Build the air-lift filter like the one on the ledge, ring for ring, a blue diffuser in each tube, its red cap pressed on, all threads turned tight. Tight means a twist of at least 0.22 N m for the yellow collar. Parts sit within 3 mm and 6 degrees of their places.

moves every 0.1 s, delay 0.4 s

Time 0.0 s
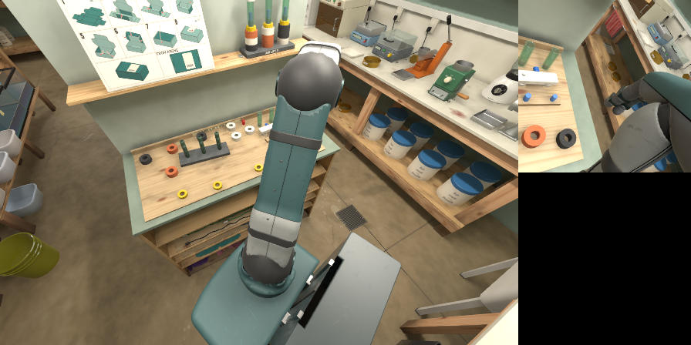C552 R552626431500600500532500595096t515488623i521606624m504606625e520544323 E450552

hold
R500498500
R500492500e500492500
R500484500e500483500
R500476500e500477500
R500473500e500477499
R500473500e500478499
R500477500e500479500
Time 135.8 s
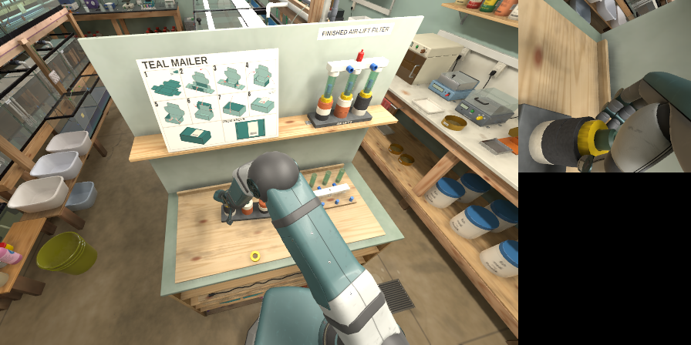C550 R464703375518593533412500548040t515518624i521574625m504572625e508577310 E514549

Rt502525494i500484496m500491498
hold
R500500500499501501500m500492498
R500500500495507503500
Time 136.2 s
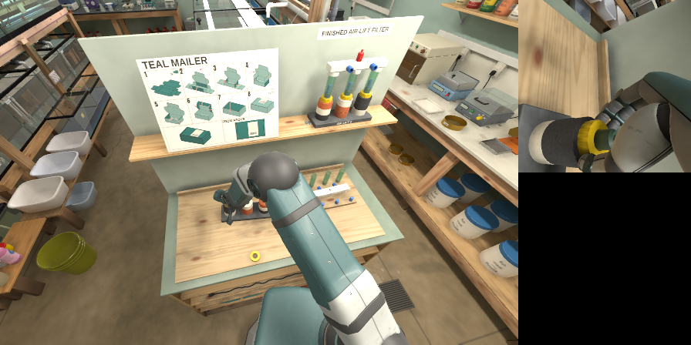C550 R464703375518593533412500548037t515520624i521572625m504571625e508577310 E514549

R501500501490514507500
R501499502487520510500
R502499502486523511500
R502499503486525513500t506525494i499485496
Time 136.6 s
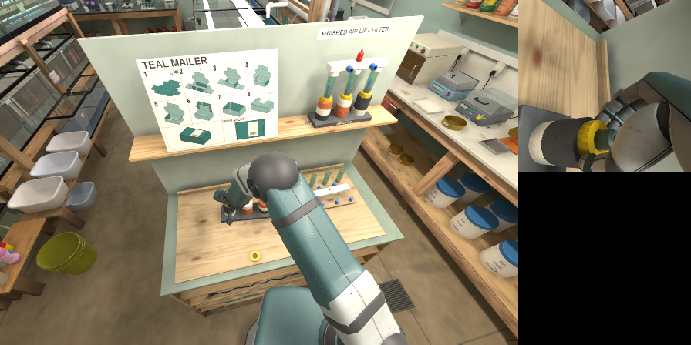C550 R464703375517594530414499551036t514520624i522571625m504570625e508577310 E514549

R503499502487527515500
R503499502489528516500
R503500501490527517500
R503500500492526518500
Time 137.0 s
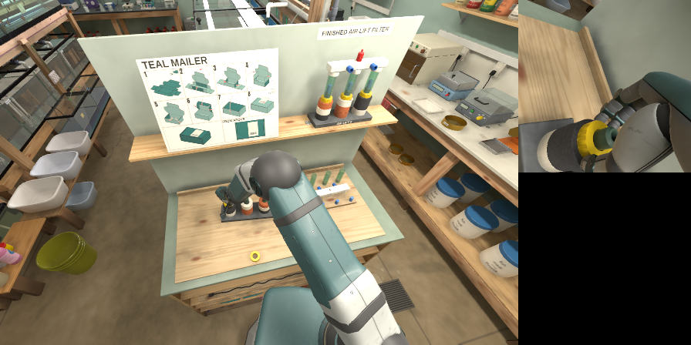C550 R464703376508599507434500575036t512520624i522571625m504570625e509577311 E514549

R504500500494525518500
R504501500496522518500t510524494i498485496
R504501499497519516500
R503502499498512510500t513525494
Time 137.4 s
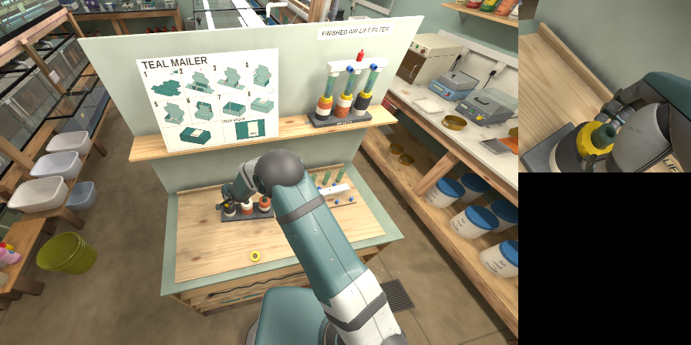C550 R464703376484599495467500594036t510520624i522571625m504571625e511577312 E514549

R501502499498505504500
hold
Rt515525494
Rt512519496i499489497m500493499
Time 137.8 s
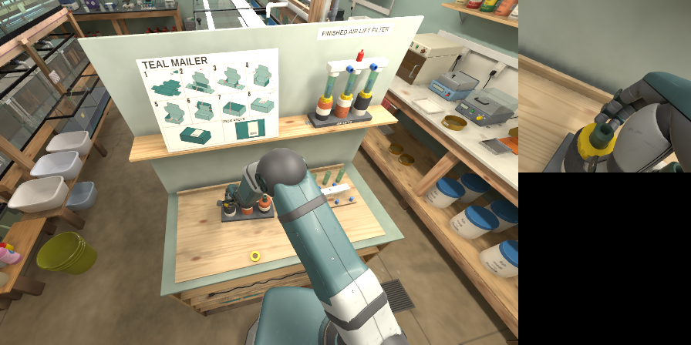C550 R465702376464593498490499599036t509520624i521571625m504572624e512578313 E514549

Rt504507499i500496499m500498500
Rt497499500i500501500m500501500
Rt496497499i500503500m500503500
Rt497495500i500505500m500505501
R501501500
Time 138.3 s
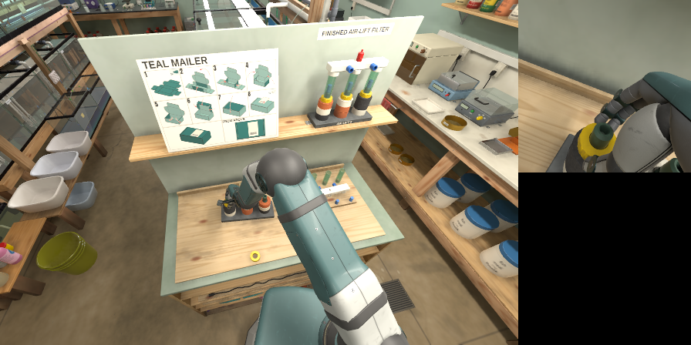C550 R464702376463593498491499600036t512520624i521571625m504572624e512578313 E514549

Rm500504501
Rm500504501
R500501500500499499500t502500500i500501500m499500500
R499500500501492493500t504501500
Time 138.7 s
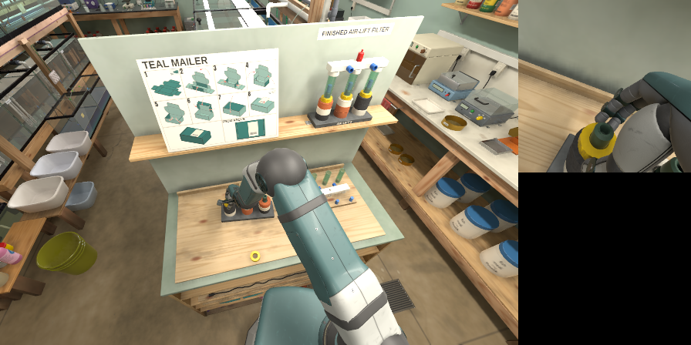C550 R465702376463593497492499600043t509516624i522575626m505574624e512578313 E514549

R497499500502485487500t505501500m500499500
R496498500504479483500t504501500i499500500
R496499499506475481500
R496499499508472481500
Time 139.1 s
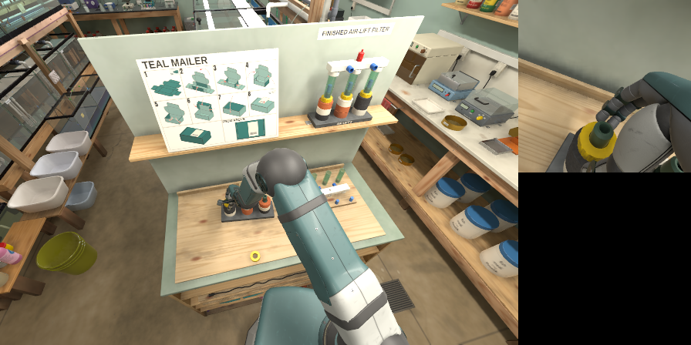C550 R465703376463593497492500600048t509514624i522577626m505578625e512578313 E514549

R497500498509471481500t501501500m500501501
R497500497511472483500
R498501497512473485500
R498501497513476487500
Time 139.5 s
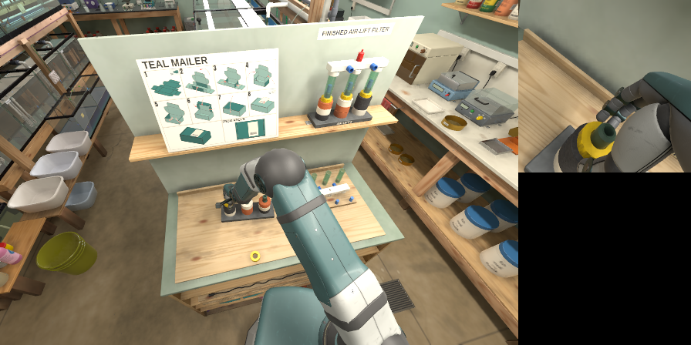C550 R464703376489599496460499592046t514516624i521577626m505577625e510577312 E514549

R499501497512480490500
R499500497507488494500
hold
R500500500
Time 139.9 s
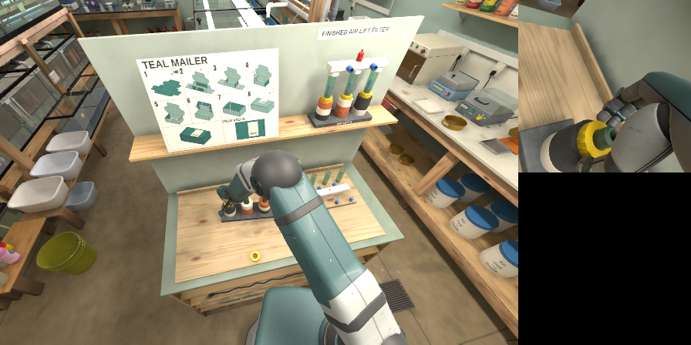C550 R464703376512598513427500569046t515516624i521577626m505578626e509577311 E514549

R501500500500500500500
hold
R500500500t500505500i500495500m500494500
hold
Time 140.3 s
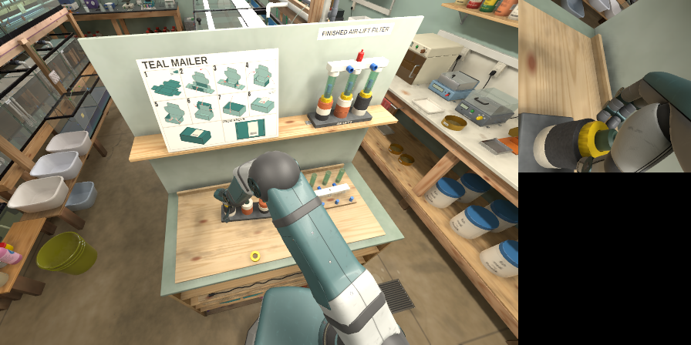C550 R464703375516596524418500557046t515516624i521577626m505578626e508577310 E514549

R500500500i500494500m500494500
Rt501500500i500499500
Rt501509499i500494499m500497499
Rt502518496i500489497m500494497
Rt502525494i500484496m500492497
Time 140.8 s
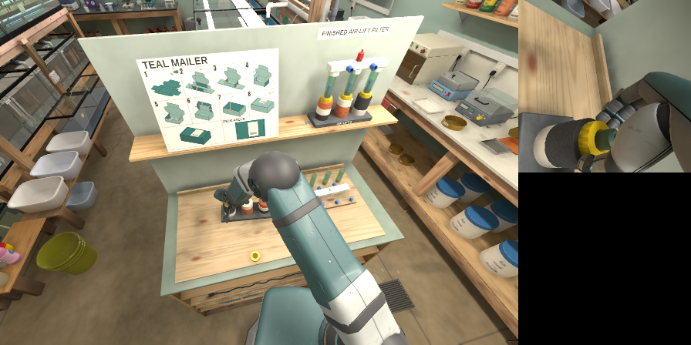C550 R464703375516596524418500557040t515519624i521573626m505573626e508577310 E514549

hold
R500499500499501500500t502524494i499484496m500491498
R501499501496506503500
R501499502492513506500
R502499503490518509500
R502499503490521511500
R503499503490523513500
R504499503490524514500t510524494
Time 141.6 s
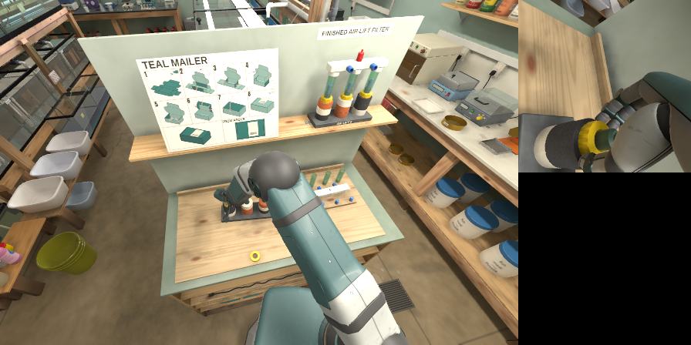C550 R464703375515597519421500562036t514521624i521572625m504572625e509577310 E514549

R505499503491524514500t513524494i499487497
R506499503492524515500t515524494
R506500502493524516500
R507501502494523517500
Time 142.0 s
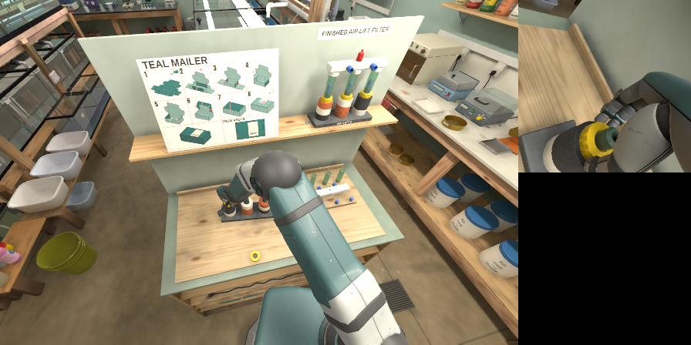C550 R464703375504600504439499580036t507521624i522570625m504572625e509578311 E514549

R508501502496521516500t514524494
R508502501497517514500
R507502501498511508500
Rt516524493
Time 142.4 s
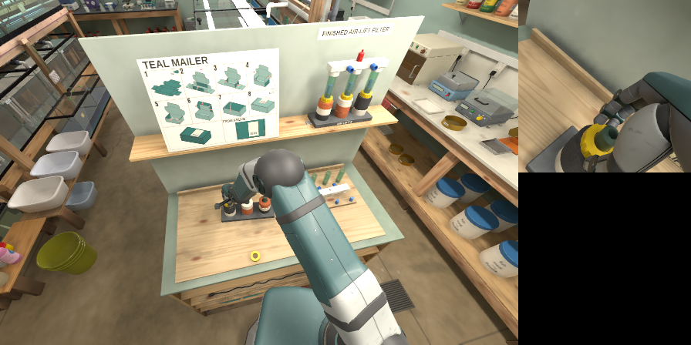C550 R464702376479598495472499596035t509521624i522569625m505574625e511577312 E514549

hold
Rt517524493i498488496m498489497
hold
R505502501498502500500
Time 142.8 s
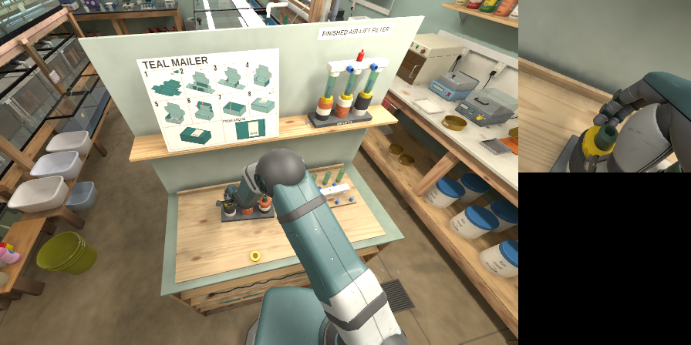C550 R464702376463593498490499600035t509521624i522569625m506574625e511578313 E514549

hold
hold
hold
hold
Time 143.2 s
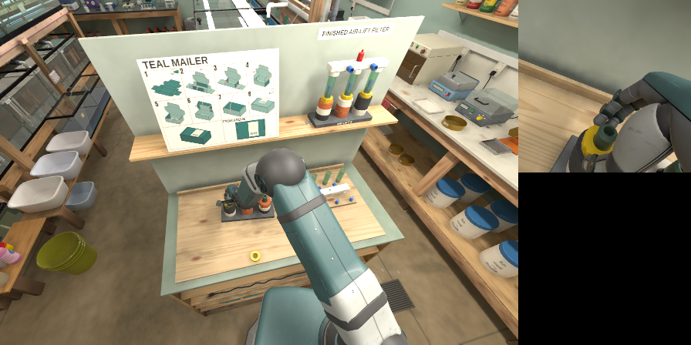C550 R464702376463593498491498600035t512521624i522569625m506574625e512578313 E514549

Rt514525493
hold
hold
hold
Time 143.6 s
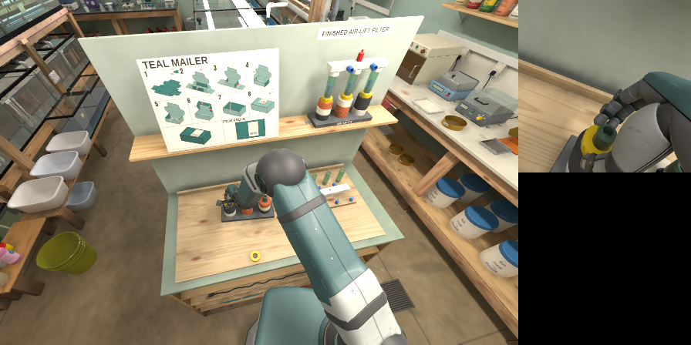C550 R464702376463593498491499600035t514521624i522569625m505573624e512578313 E514549

Rt499510498i499494499m500496500
R505502499499501500500t489490502i500501500m501501500
Rt488484503i501504501m501504500
Rt489482503i501507501m501506500
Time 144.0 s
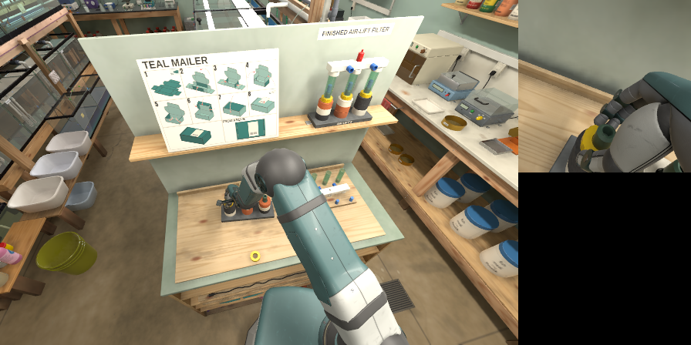C550 R464702376462593498491499600032t523524624i521569625m505572624e512578313 E514549

Rt490478502i500512500m500510500
Rt488479501m500506500
Rt488484500
Rt496497500m499501500
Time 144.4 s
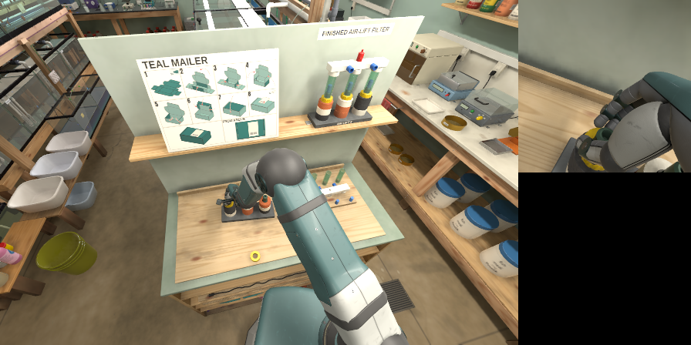C550 R464702376462592498493499600025t527530622i521569625m505572625e512578313 E514549

Rt500503500
Rt503506500
hold
hold
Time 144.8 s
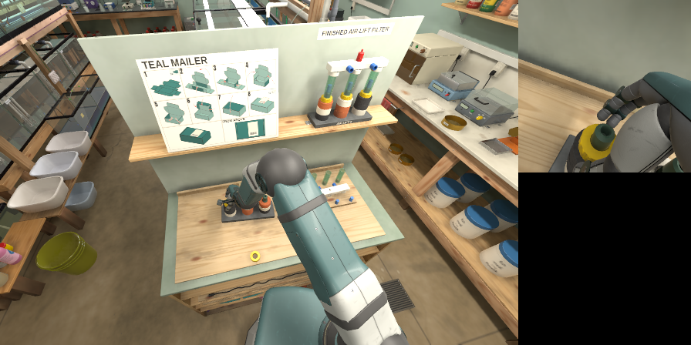C550 R465703376462593497493500600057t514508624i521580625m505581625e512578313 E514549

R500493500
R500481500
R505475492501498498500
R513476479501495496500
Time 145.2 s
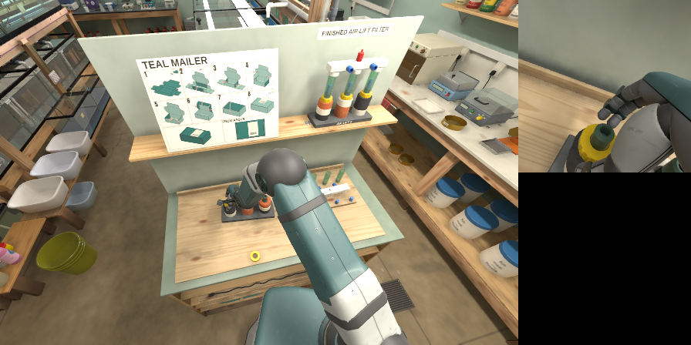C550 R465703376462593497492500600055t515511624i521581625m504581625e512578313 E514549

R519486467502492493500
R523499460502490492500
R524510456502489491500
R525515456502489491500
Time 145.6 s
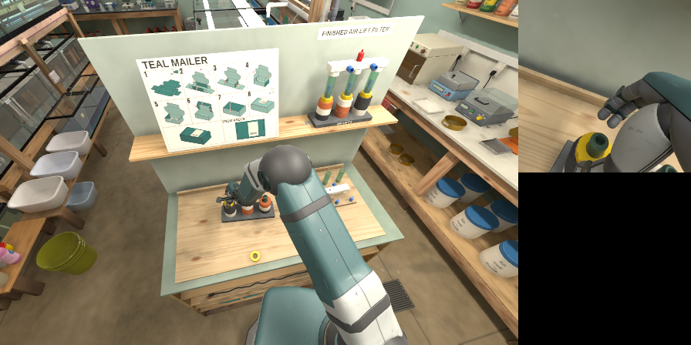C550 R466695374464593497490499600054t515512624i521581625m504581625e514570308 E514549

R524518456503489491500
R524519457503489491500
R524521458502489491500
R524522458502489491500
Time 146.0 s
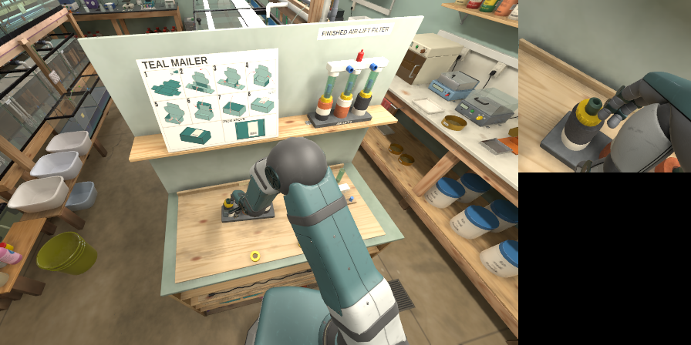C550 R475695360474596496478498598054t515512624i521581625m504581625e516565305 E514549

R523523459502489492500
R521524461502489493500
R518523468501491494500
R513520477501494495500
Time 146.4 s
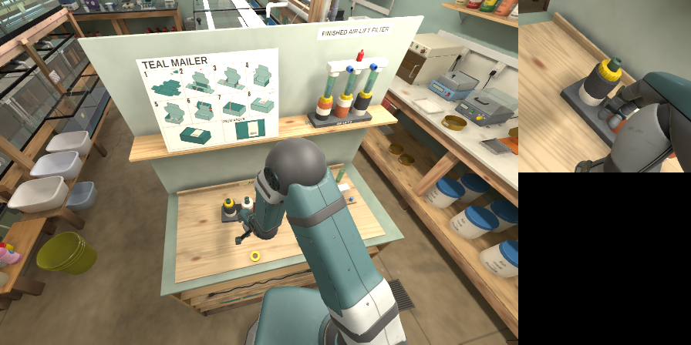C550 R486703342487599498463497593054t515512624i521581625m504581625e515565305 E514549

R508514486500496497500
R504506493
R501501498
hold
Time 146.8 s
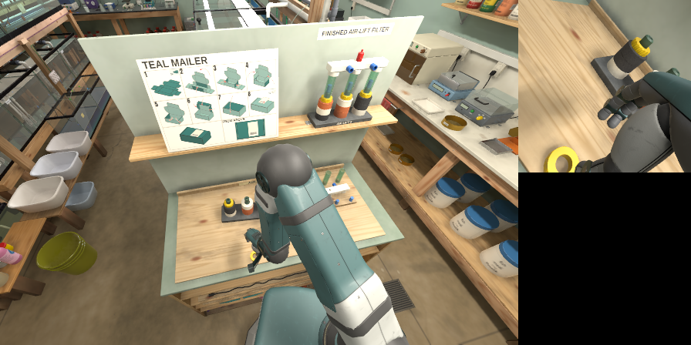C550 R495713326497600500449499586054t515512624i521581625m504581625e512572309 E514549

hold
R498508501
R496517502501499500500
R495522502
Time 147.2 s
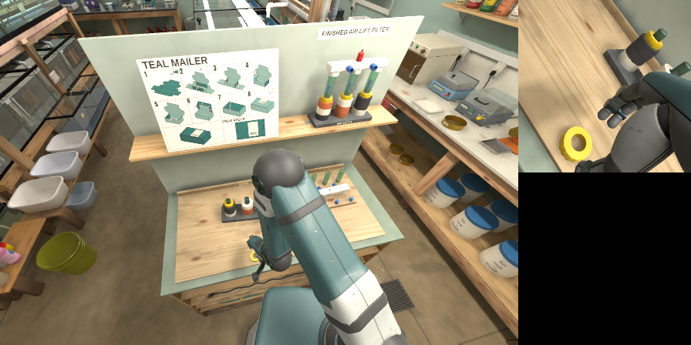C550 R498716322500600500446500584054t515512624i521581625m504581625e510576311 E514549

R496521502500499500500
R498518500
R500514500
R500508500
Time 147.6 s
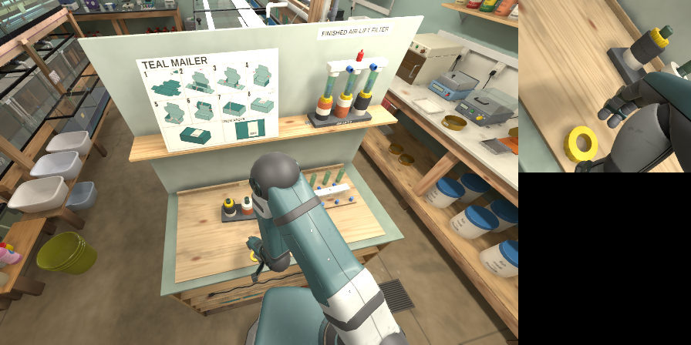C550 R497721323500600500445500584054t515512624i521581625m504581625e509580312 E514549

hold
hold
hold
Rt500512500i500488500m500489500
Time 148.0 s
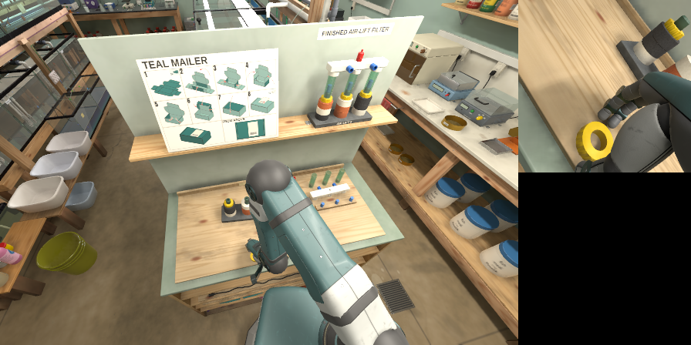C550 R496728323500600500445500583054t515512624i521581625m504581625e506588315 E514549

hold
Rt500503500i500496500m500496500
Rt501504500i500499500
Rt501512498i499495499m500500499
Rt502519496i499489498m500496499
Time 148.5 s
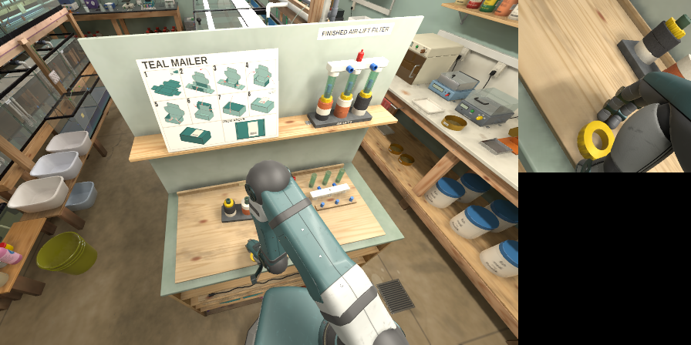C550 R496728323500600500445500583039t515519624i521573625m504574625e506588315 E514549

Rt501517496
Rt501517496i500486497m500492499
Ri500485497
hold
